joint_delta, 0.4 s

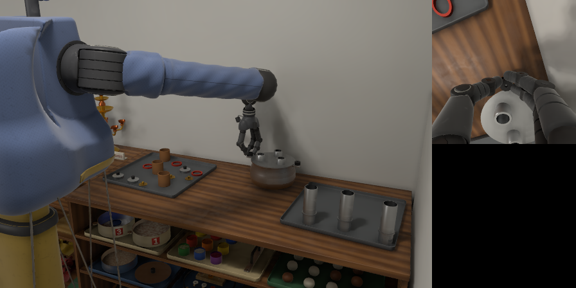R joints 78 35 -85 66 -83 -9 145, 930 -332 137, 2 1 -100, 91 -42 2, 9, tips 0 -15 176, 15 8 174, -15 25 179. Torso joints 814. Base. Camera -837 -1066 823, 84 43 -32, 46 -89 -1

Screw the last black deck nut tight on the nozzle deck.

R514499470502514518590491t500509497i500500500m500483494 T501 B500500500
